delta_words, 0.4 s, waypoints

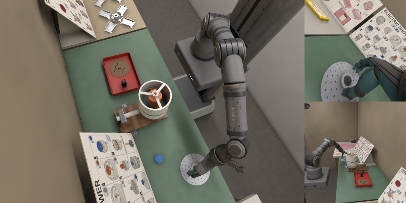R 231 765 18, 0 100 0, -86 0 -51, 55, tips 13 5 104, 20 73 106, 6 73 105. Base. Camera 804, 5 92 38, 100 -5 0

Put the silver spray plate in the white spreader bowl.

R left 1 down 23 open 1t500500500i500500500m500501500 B500500500
